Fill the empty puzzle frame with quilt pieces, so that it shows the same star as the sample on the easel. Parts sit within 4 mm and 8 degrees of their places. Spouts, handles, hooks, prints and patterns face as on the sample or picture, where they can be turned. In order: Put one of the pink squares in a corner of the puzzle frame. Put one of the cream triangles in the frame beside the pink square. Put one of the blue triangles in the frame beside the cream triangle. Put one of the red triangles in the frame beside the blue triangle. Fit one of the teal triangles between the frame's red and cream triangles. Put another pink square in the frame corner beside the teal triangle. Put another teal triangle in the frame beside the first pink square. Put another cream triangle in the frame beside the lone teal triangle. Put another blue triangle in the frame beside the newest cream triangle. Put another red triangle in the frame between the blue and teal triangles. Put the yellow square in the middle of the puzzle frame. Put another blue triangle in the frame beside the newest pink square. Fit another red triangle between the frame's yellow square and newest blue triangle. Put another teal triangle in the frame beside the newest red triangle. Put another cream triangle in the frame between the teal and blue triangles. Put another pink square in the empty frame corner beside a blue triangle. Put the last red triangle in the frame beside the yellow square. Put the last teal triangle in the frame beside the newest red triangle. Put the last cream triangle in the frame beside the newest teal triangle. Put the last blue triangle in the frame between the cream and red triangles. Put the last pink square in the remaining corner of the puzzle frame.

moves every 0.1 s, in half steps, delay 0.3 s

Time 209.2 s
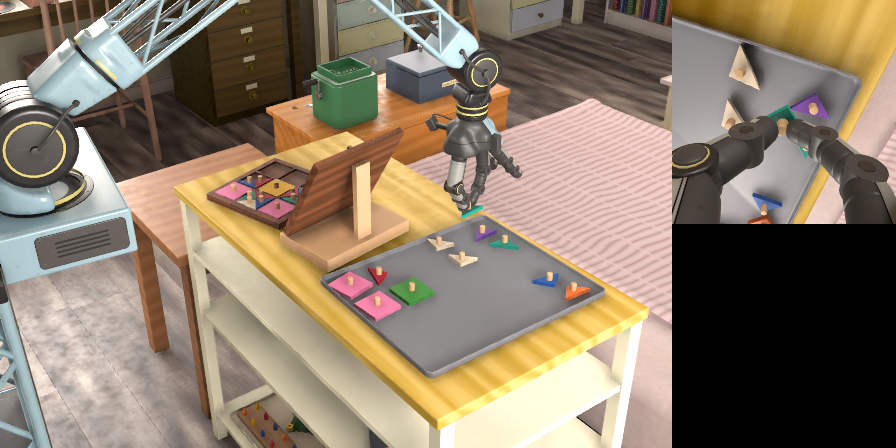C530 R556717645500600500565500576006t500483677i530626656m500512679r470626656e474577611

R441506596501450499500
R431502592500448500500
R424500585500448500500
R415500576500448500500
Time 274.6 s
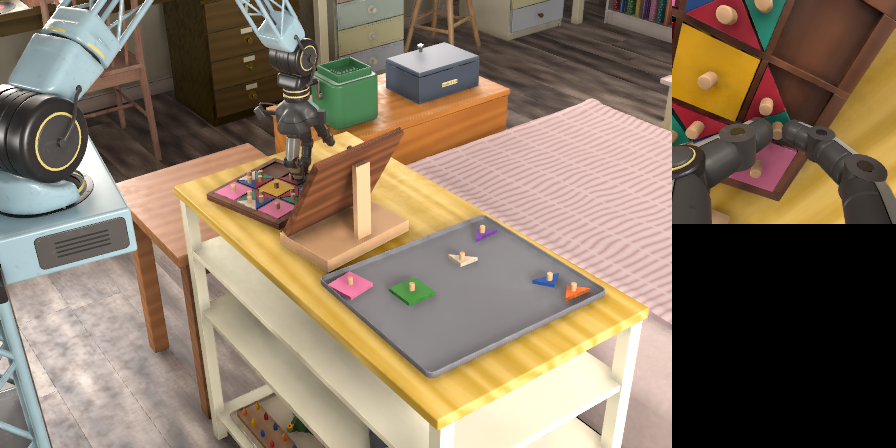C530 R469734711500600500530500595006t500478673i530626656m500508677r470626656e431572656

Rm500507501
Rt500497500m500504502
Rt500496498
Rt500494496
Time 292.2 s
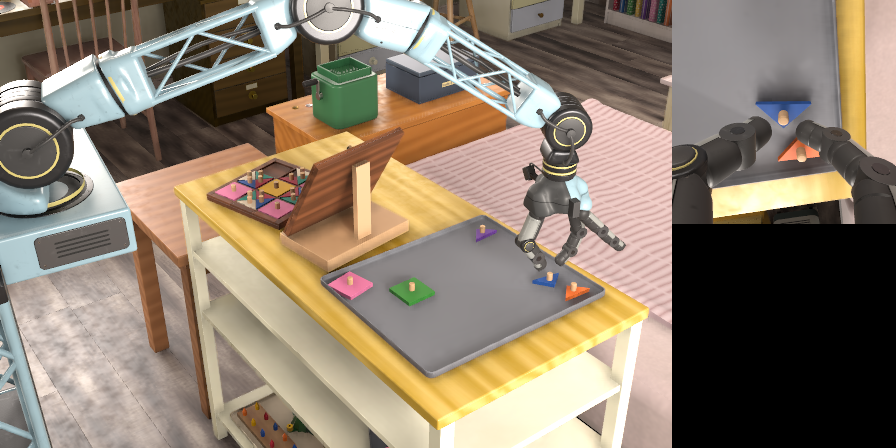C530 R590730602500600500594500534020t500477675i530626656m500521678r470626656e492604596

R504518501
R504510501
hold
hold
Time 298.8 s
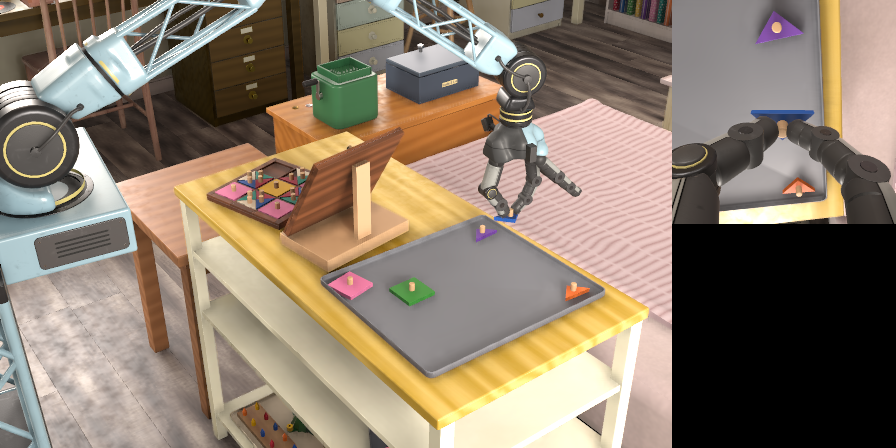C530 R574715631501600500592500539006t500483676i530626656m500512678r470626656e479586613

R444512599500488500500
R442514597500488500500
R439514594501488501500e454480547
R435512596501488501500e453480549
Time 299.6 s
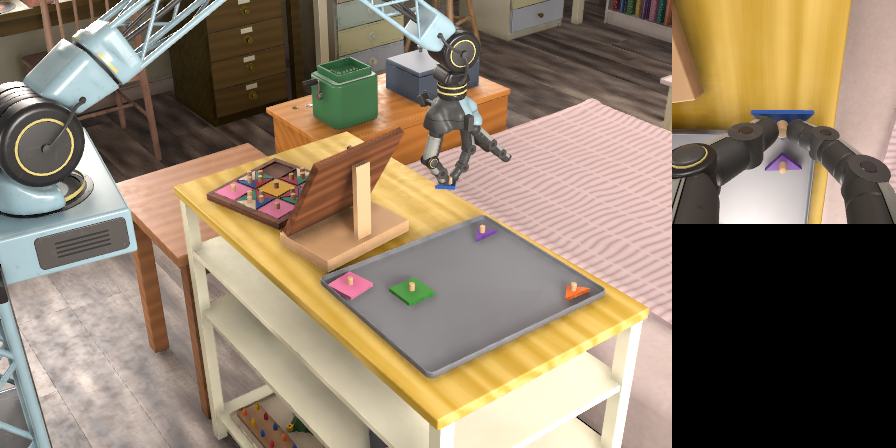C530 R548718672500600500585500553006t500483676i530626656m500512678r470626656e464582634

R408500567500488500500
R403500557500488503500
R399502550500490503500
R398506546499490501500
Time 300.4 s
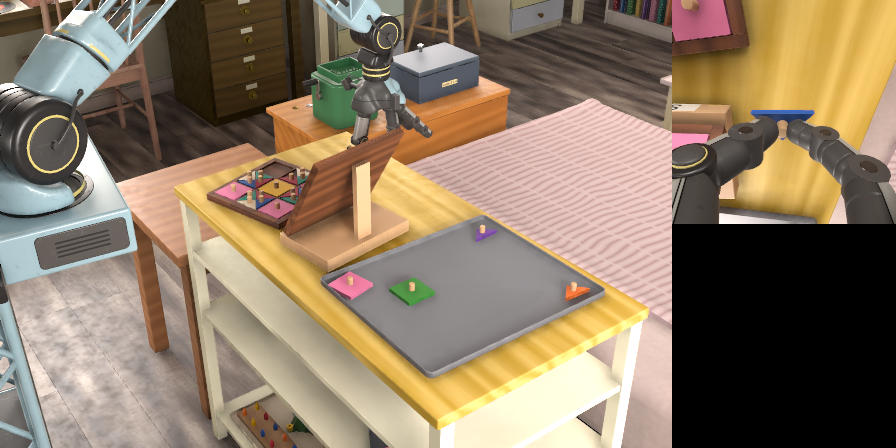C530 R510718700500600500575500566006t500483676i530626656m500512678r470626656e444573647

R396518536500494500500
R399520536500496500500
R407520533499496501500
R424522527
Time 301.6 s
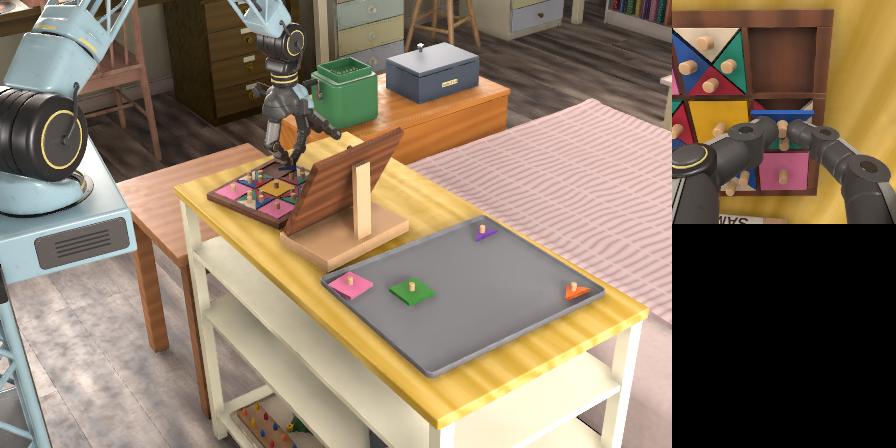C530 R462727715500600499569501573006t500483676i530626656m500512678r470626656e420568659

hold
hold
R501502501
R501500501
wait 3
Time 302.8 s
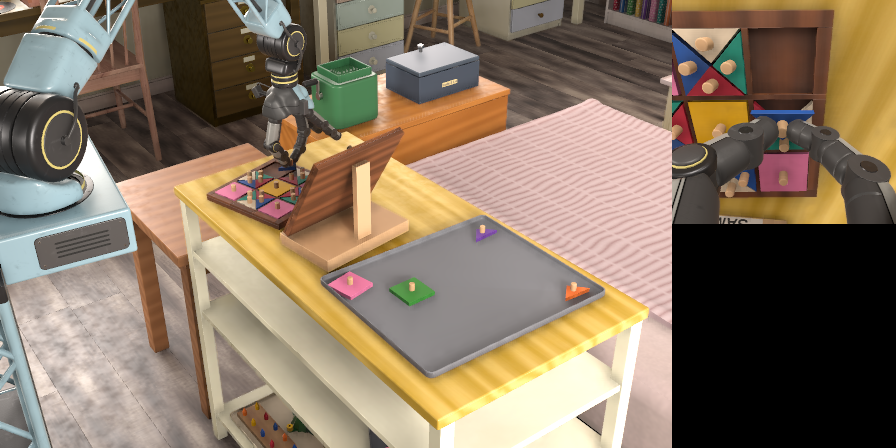C530 R462728715500600500569500573006t500483676i530626656m500512678r470626656e420569659

R501518501e493500502
R501514501e493496502
R503512503e494494500
hold
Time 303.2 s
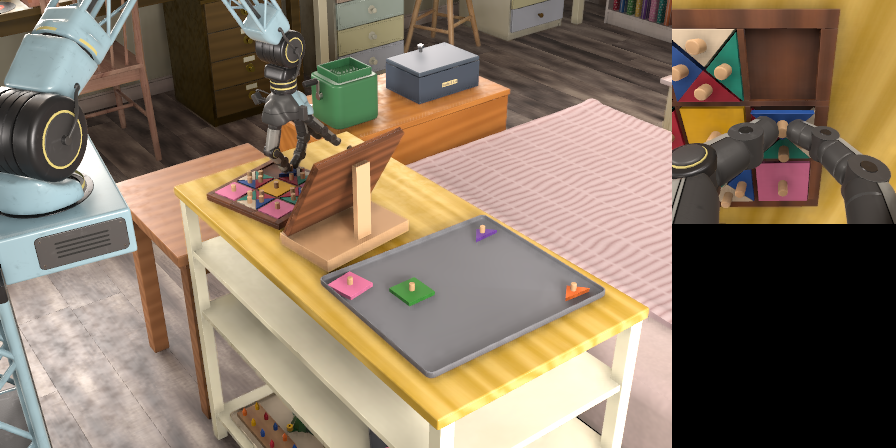C530 R462731716501600499568500573006t500483676i530626656m500512678r470626656e419571661

R501508501501500501500
hold
R503504500501500501500
hold
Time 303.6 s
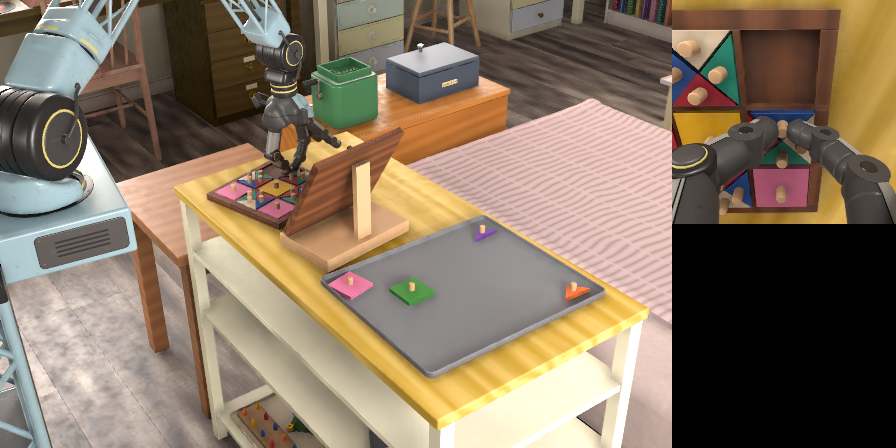C530 R462733716501600499568500573006t500483676i530626656m500512678r470626656e420573662

hold
Rt500492500m500508500
Rt500487499m500507499
Rm500507499
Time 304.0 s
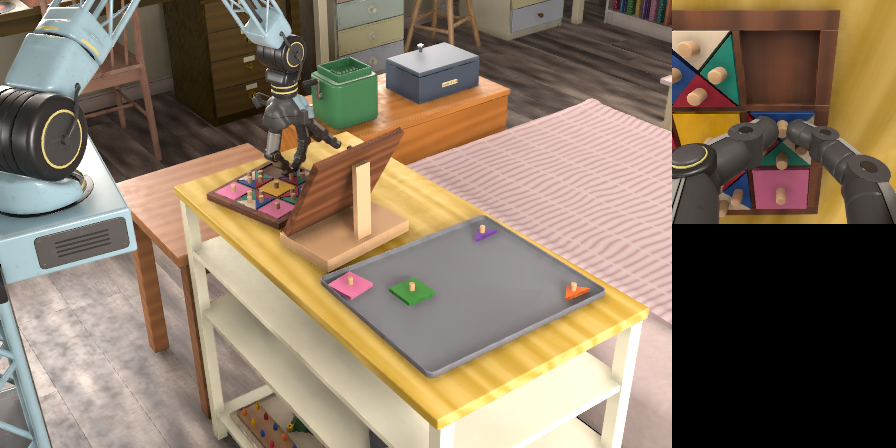C530 R462733716500600500568500573006t500483676i530626656m500512678r470626656e421573662

Rt500493500m500507500
Rt500501500m500503500
Rt500505500
hold
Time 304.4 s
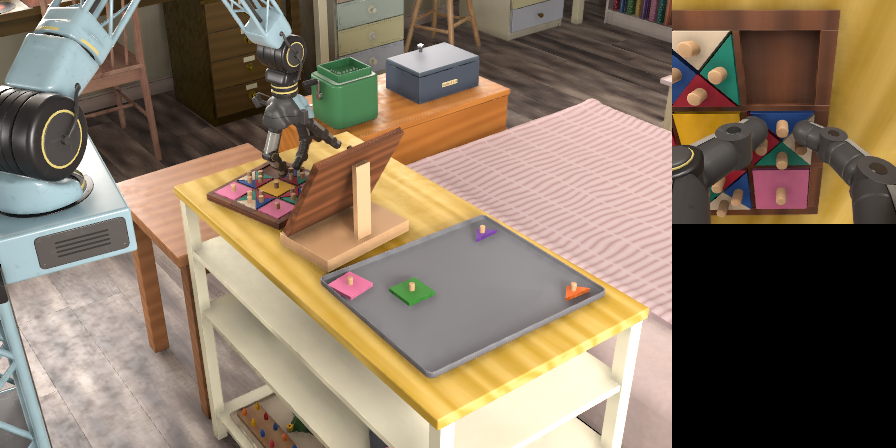C530 R462733716500600500568500573023t500472676i530626656m500519677r470626656e421573662

hold
hold
hold
R501500501
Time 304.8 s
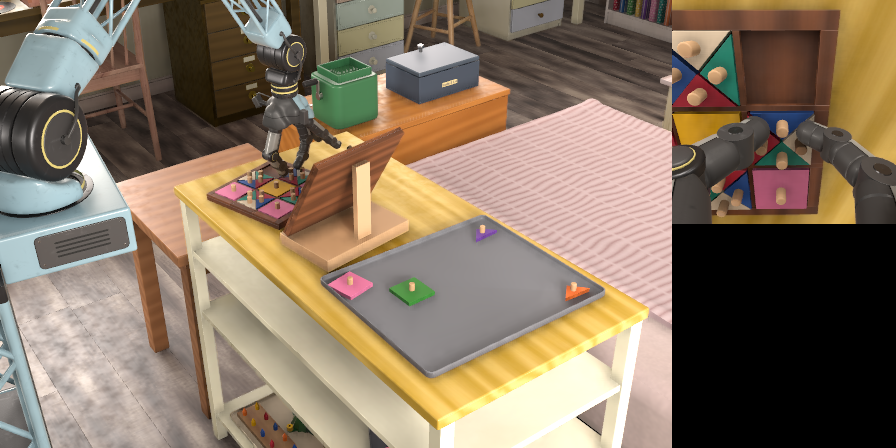C530 R462733716500600500568500573022t500476676i530626656m500521678r470626656e421573662

R500494500
R501482499
R504470499
R513464498
R524468493
R549470484
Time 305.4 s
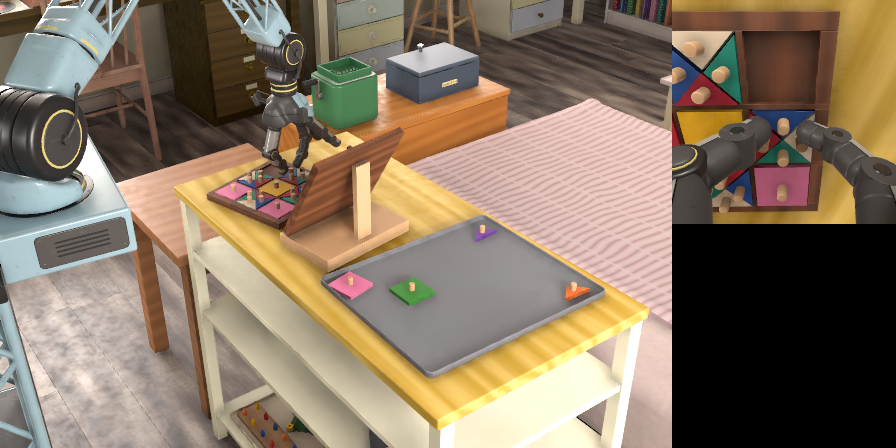C530 R462731716500600500568500573021t500477675i530626656m500521678r470626656e420571661

R572470475500502500500
R591474469500506500500
R601480461499512501500
R607484459499516501500
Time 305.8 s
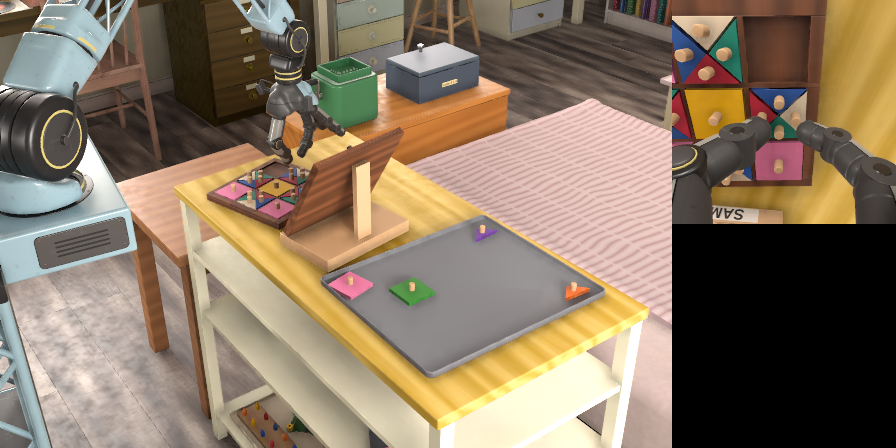C530 R467724714500600500568500573021t500477675i530626656m500521678r470626656e422567657

R607488459500520500500
R608492460500524500500
R608496460500528500500
R608502457500530500500
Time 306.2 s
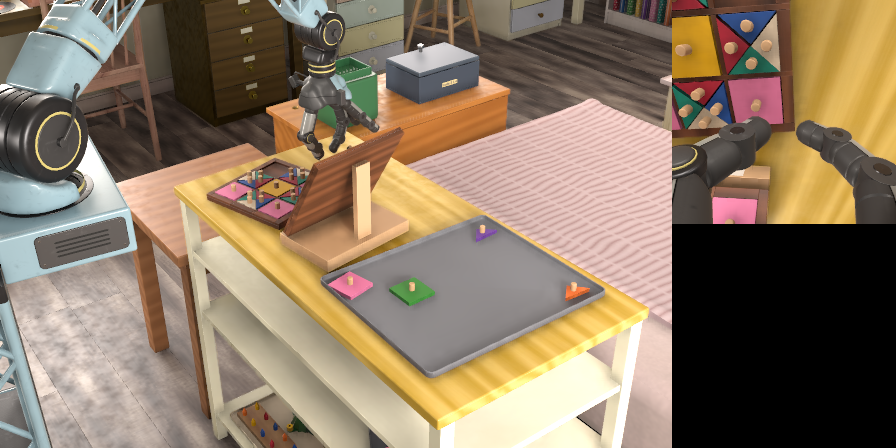C530 R487718707500600500574500568021t500477675i530626656m500521678r470626656e431567652

R605506454501532499500
R602510452501532499500
R604510447500532500500
R599514440500532500500e536522482
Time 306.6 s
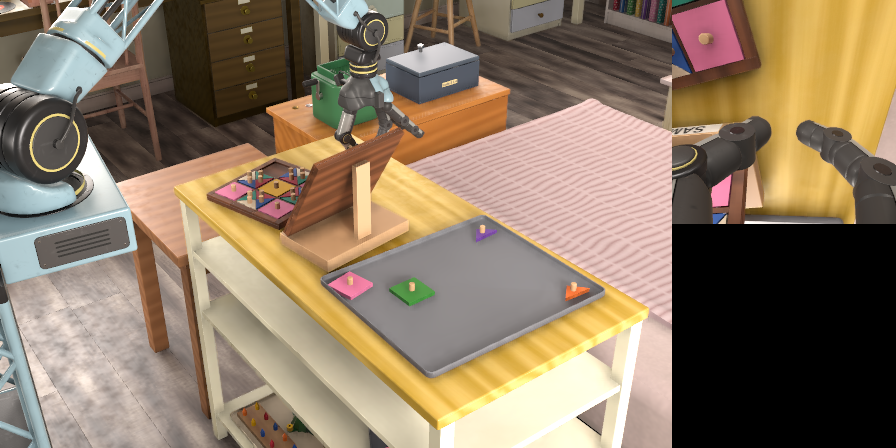C530 R509717698500600500585501552021t500477675i530626656m500521678r470626656e442571648

R595516436501534499500
R584514425501534499500
R575510414500532500500
R558508403500532500500
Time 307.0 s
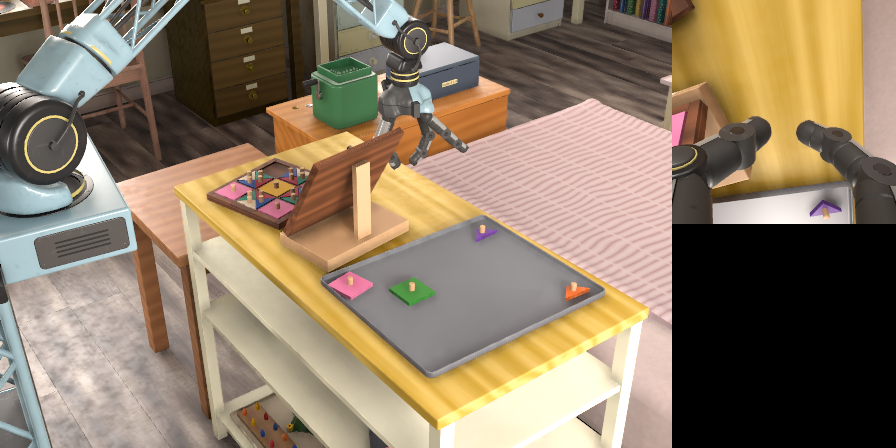C530 R530718687499600500595501531021t500477675i530626656m500521678r470626656e452579644

R541506397499532499500
R519504391499532499500
R501500390500532500500
R480500391500530500500
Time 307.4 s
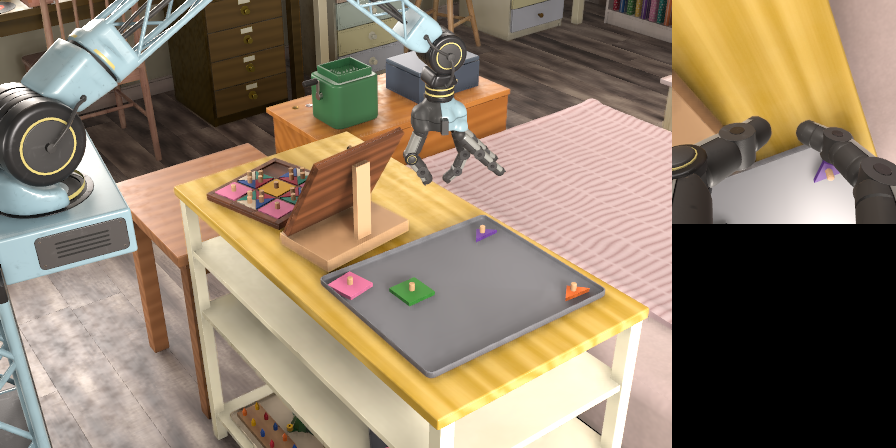C530 R545720670499600500600501507021t500477675i530626656m500521678r470626656e461582638

R463500397500528500500
R445502405500526500500e470436471
R433504411499522501500
R424508421499516501500
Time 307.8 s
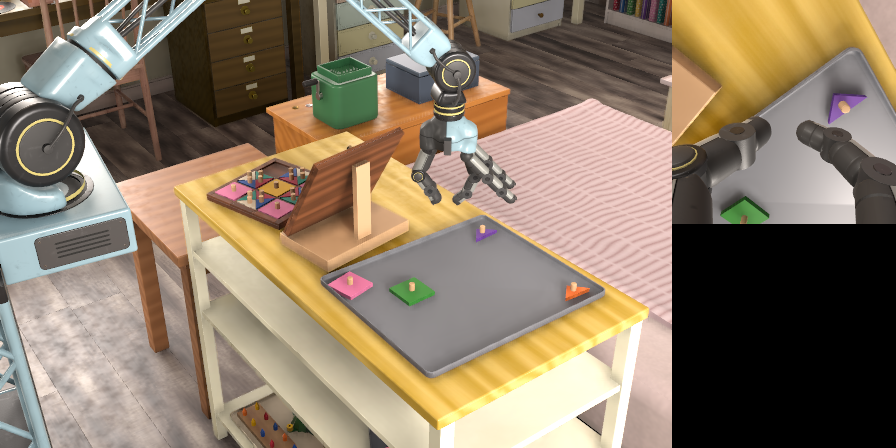C530 R545720647500600500599500484021t500477675i530626656m500521678r470626656e462575630

R419510425499512501500
R414514428499508501500
R411516434
R410520438
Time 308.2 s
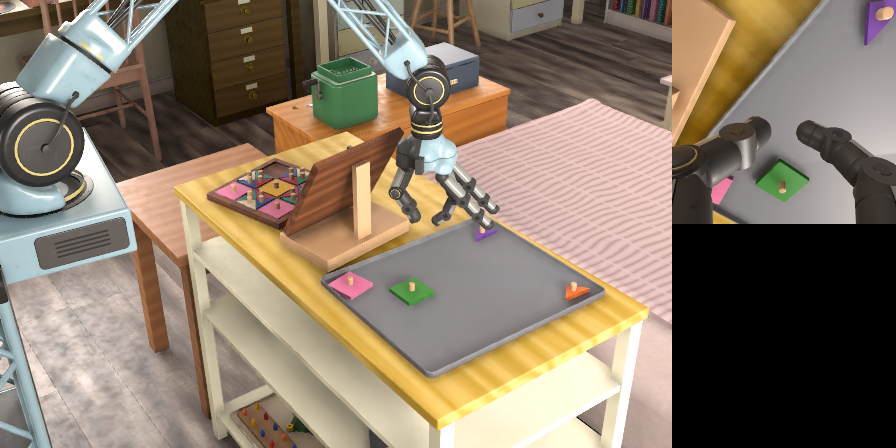C530 R532720628500600501595500468021t500477675i530626656m500521678r470626656e458564624

R413522444
R421522449
R434524459
R451524470
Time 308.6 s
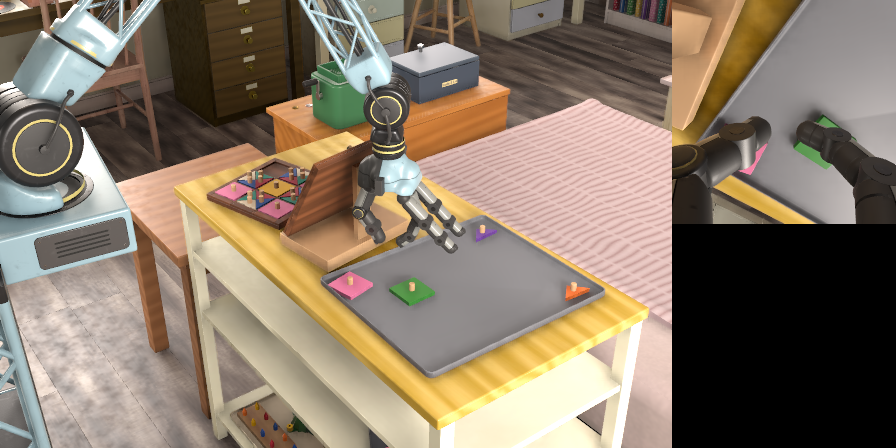C530 R513722614501600500594500465021t500477675i530626656m500521678r470626656e454556616

R467522479
R481516490
R493512496
hold
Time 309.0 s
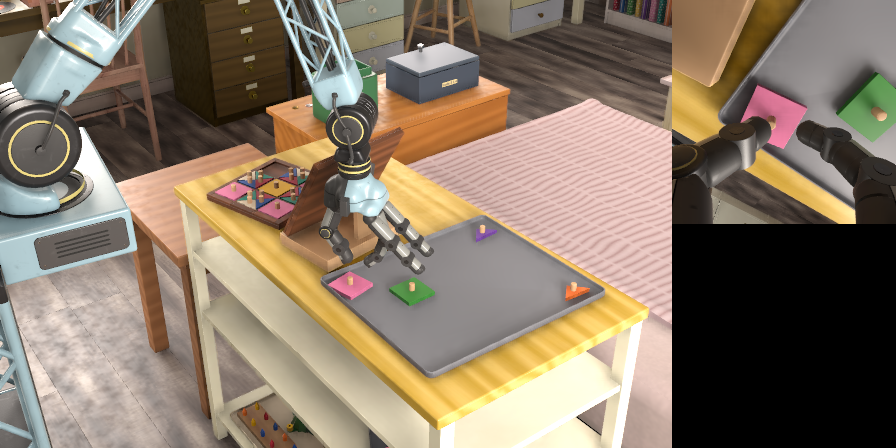C530 R499726604500600500594500465021t500477675i530626656m500521678r470626656e455552609

hold
hold
hold
R501512501
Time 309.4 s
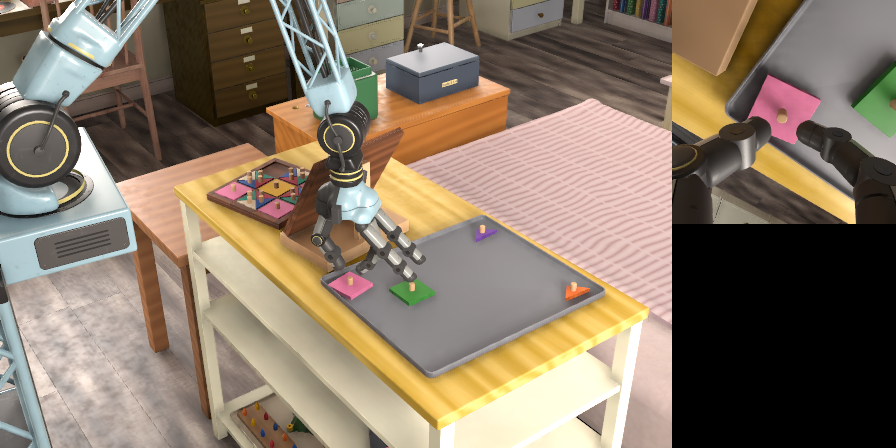C530 R496729603500600500594500465021t500477675i530626656m500521678r470626656e456553607

R501522501
R503528500500498500500
R503528500
R500524500
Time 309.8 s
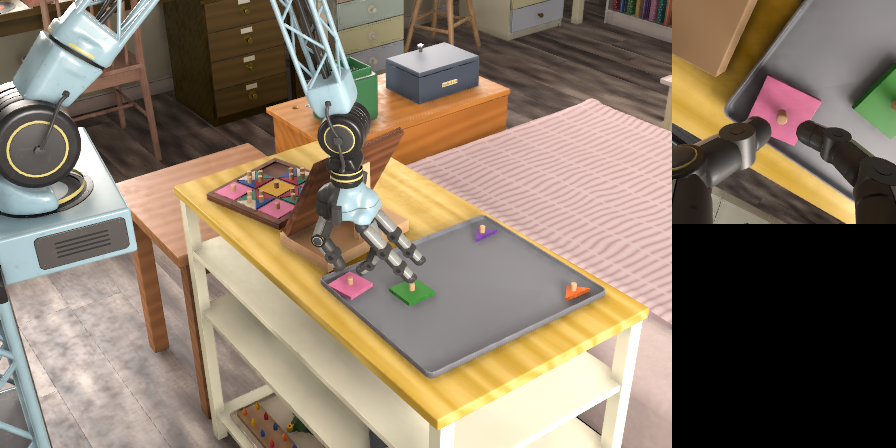C530 R496730603500600500594500465021t500477675i530626656m500521678r470626656e456553608

R501518501
R501510501
hold
hold
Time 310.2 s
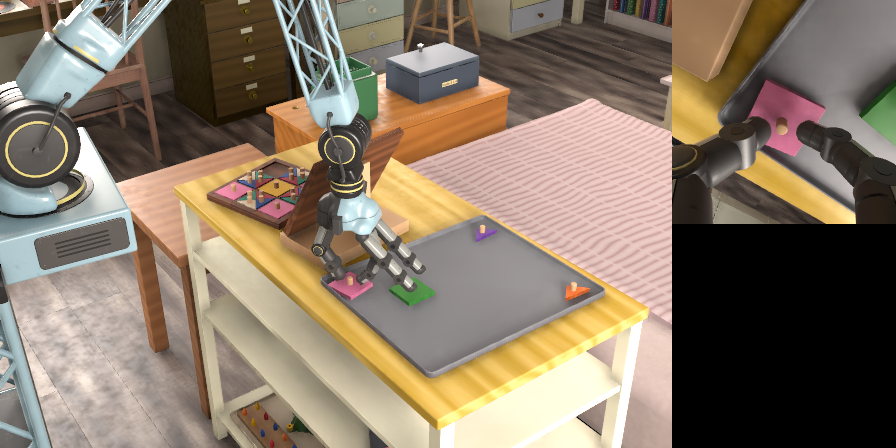C530 R496734603500600500594500466021t500477675i530626656m500521678r470626656e460556607

R503504500
hold
hold
Rt500508500m500493501
hold
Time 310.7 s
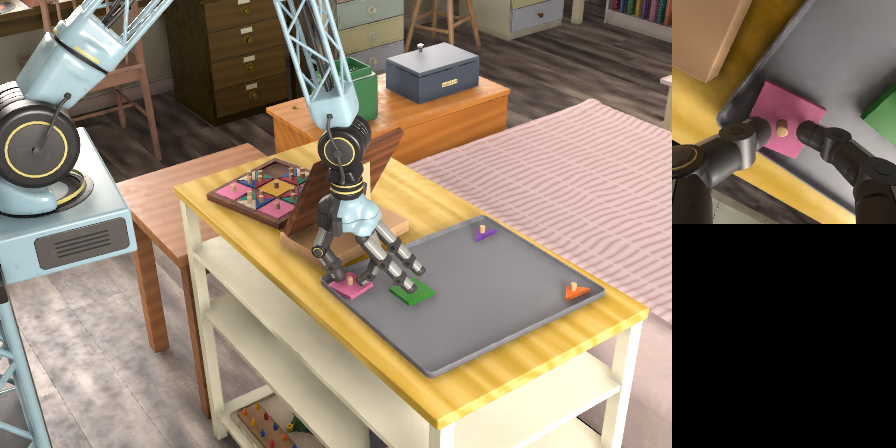C530 R496735603500600500594500466021t500477675i530626656m500521678r470626656e461557607

Rm500492500
Rt500506500m500491499
Rm500491499
R501504501t500504500
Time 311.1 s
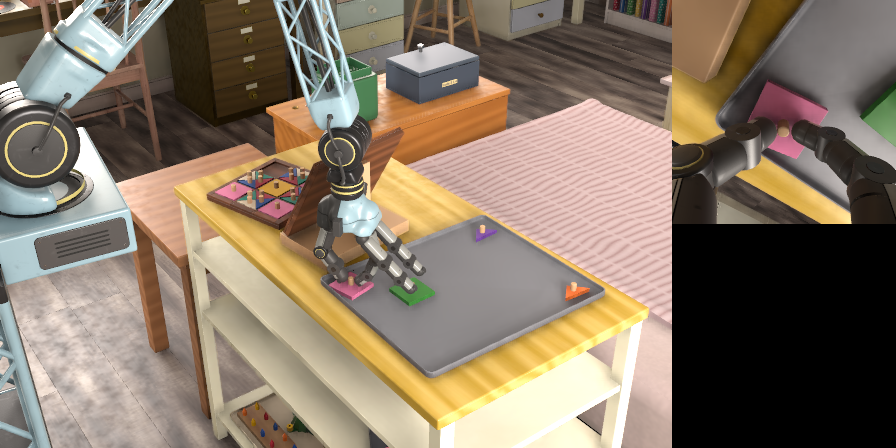C530 R496735603500600500594500466010t500482676i530626656m500516679r470626656e461557607

Rm500490498
Rm500488496
Rt500504497m500486494
Rm500487494
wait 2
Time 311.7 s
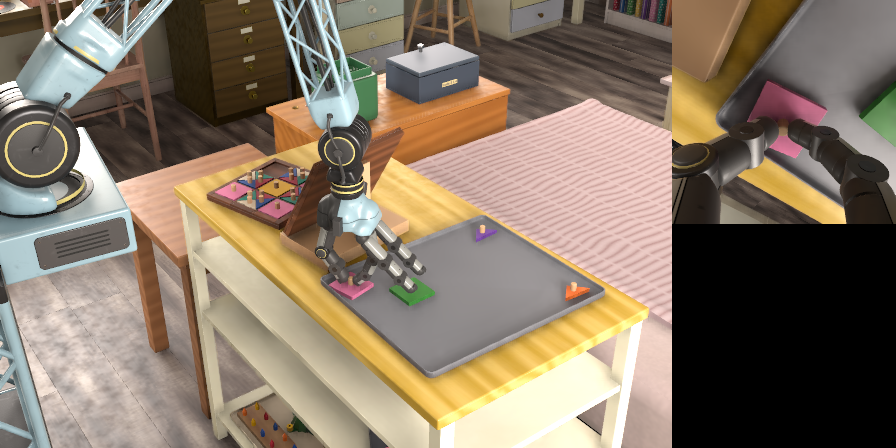C530 R496735603500600500594500466006t500483677i530626656m500512680r470626656e461557607

R501500501
R501494501
R501480501
R504466501
R516454501
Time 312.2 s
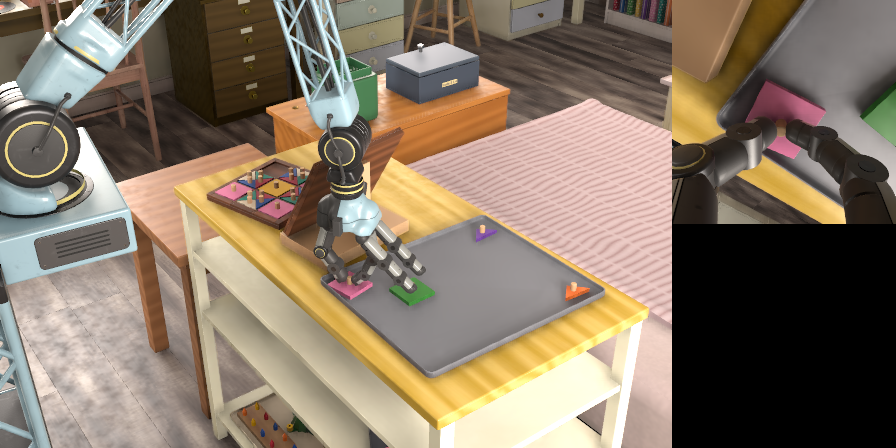C530 R496735603500600500594500466006t500482676i530626656m500511679r470626656e461557607

R531448502
R557446510
R575448520
R590458537e484500529
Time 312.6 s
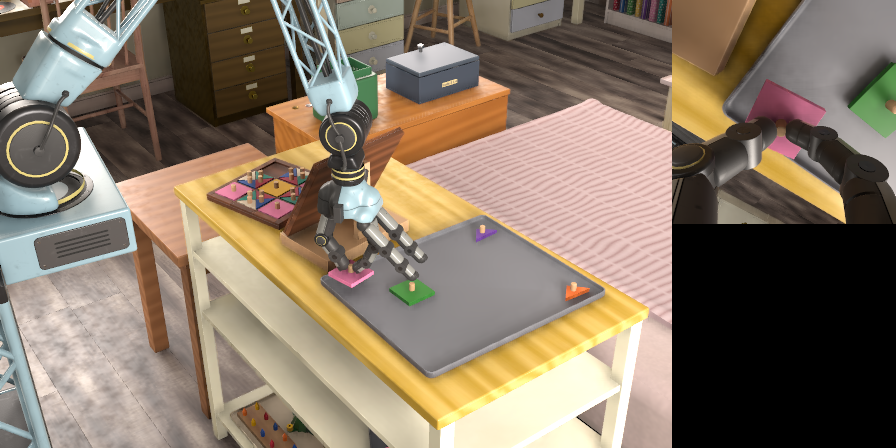C530 R498726603500600500594500466006t500482676i530626656m500511679r470626656e456552607

R596472551
R593486565
R590498573
R585504579500498500500
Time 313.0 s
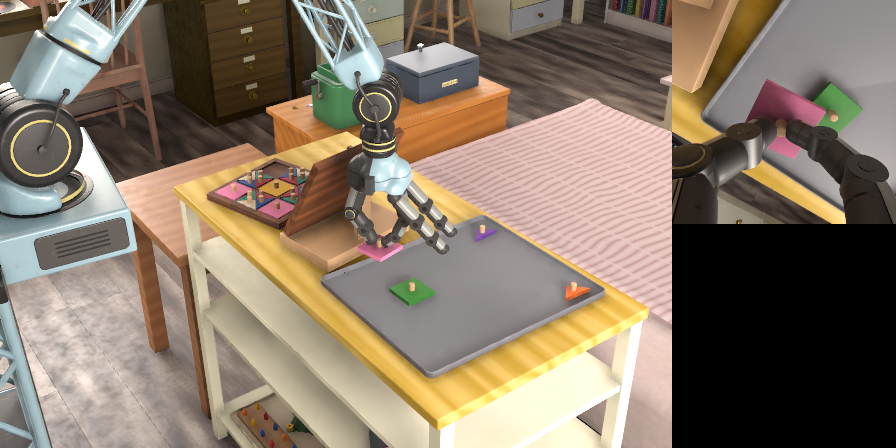C530 R513716608500600500594500466006t500482676i530626656m500511679r470626656e451551611

R581510586
R574514591500498497500
R567516595
R560518599501498499500
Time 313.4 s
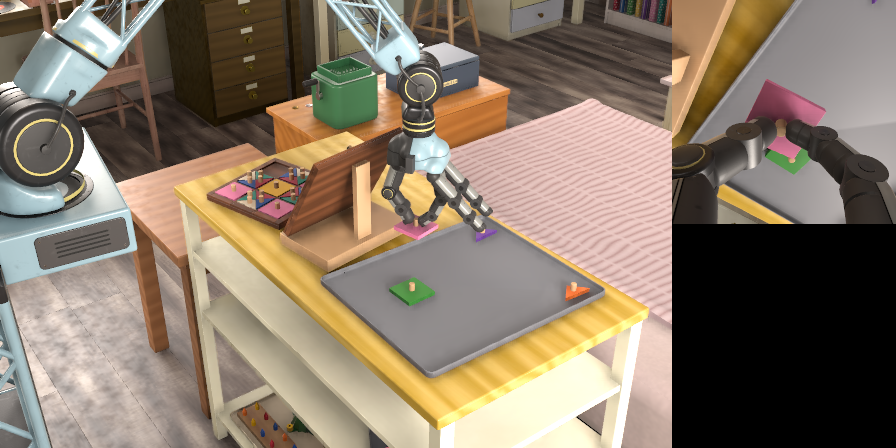C530 R531715624499600500594501467006t500482676i530626656m500511679r470626656e456560620

R554518602501498499500
R539518607501498499500e497542547
R522516610501498499500
R500512609501498499500
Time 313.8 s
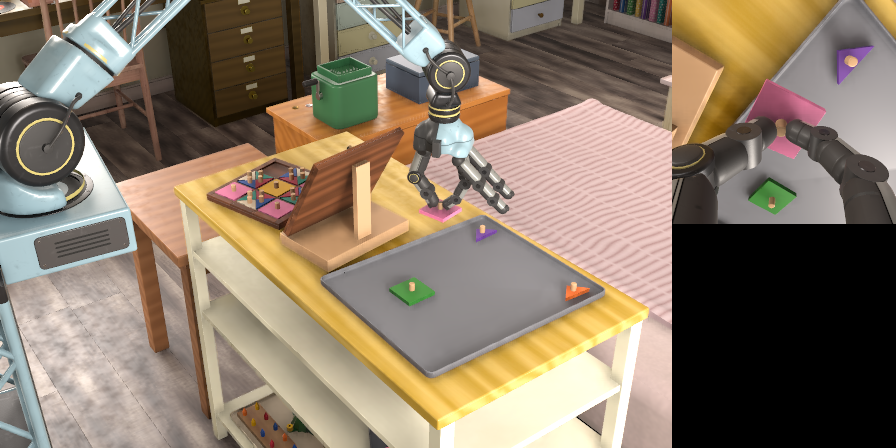C530 R544718643499600499595501468006t500482676i530626656m500511679r470626656e460572629

R481508604501498499500
R456502600
R438500593501498499500
R425496583
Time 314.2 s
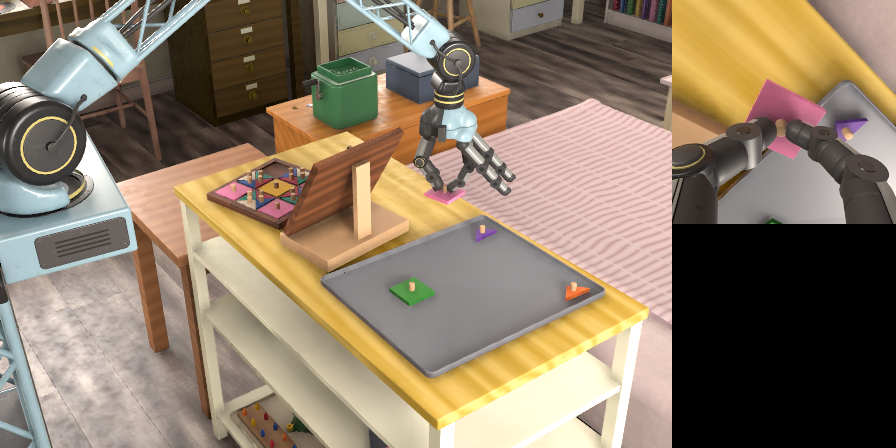C530 R547720666499600500595500469006t500482676i530626656m500511679r470626656e460583639

R416496575500498500500
R409498568500496500500
R405498564e424460530
R402498558e423460528
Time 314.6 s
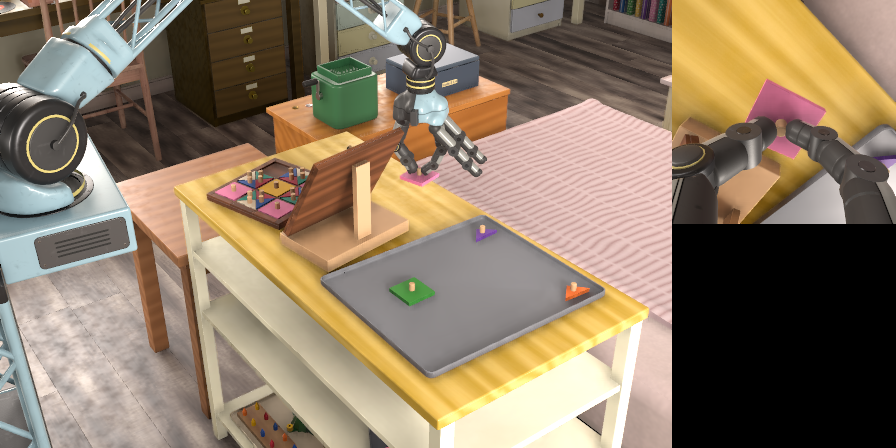C530 R533719684500600500595500470006t500482676i530626656m500511679r470626656e451582648

R401500557500498503500e424462524
R401502554
R399506550
R398506548500498500500
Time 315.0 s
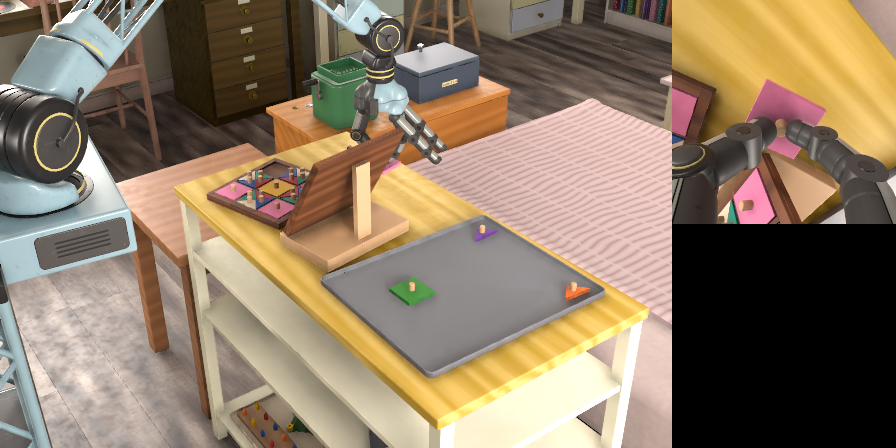C530 R513718697501600500596499472006t500482676i530626656m500511679r470626656e437577655

R396510547
R396512547
R396514547
R398516546500498503500
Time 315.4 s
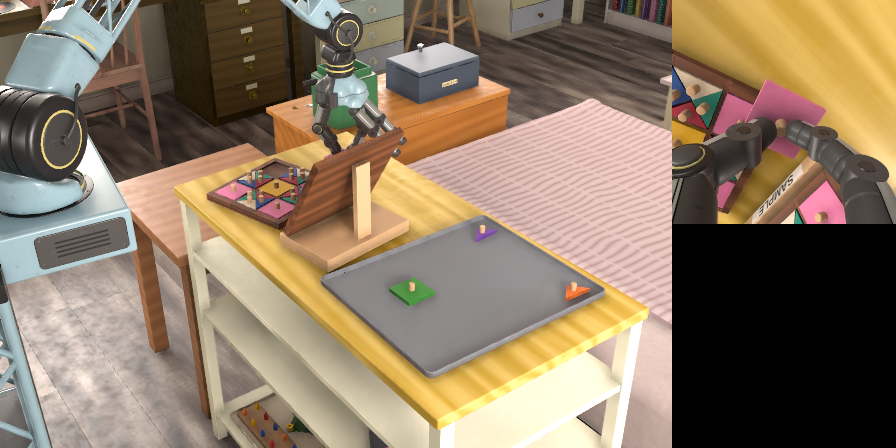C530 R491718707501600500596500473006t500482676i530626656m500511679r470626656e424572660

R402520544
R413522541
R424522535
R447522526
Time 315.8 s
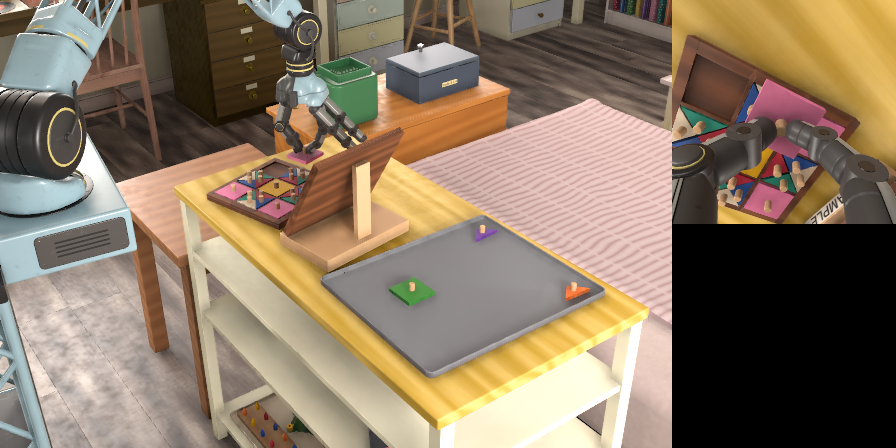C530 R469721716500600500597500474006t500482676i530626656m500511679r470626656e411570664

R466522518
R482518510
R493512504
hold
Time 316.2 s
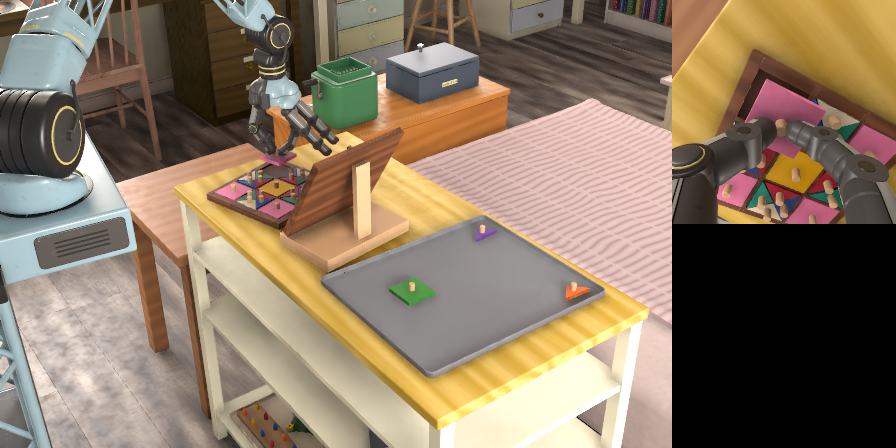C530 R455725722500600500597500474006t500482676i530626656m500511679r470626656e402571667

hold
hold
R503510500500500492500
R501518499501500484500
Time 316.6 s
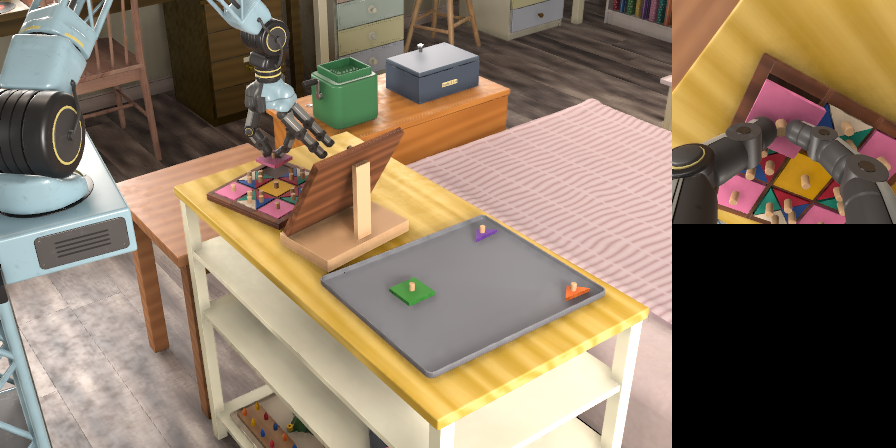C530 R453726723500600500597500474006t500482676i530626656m500511679r470626656e401572668

R497522500501500484500
R500522500500500489500
R503520500
R500518500
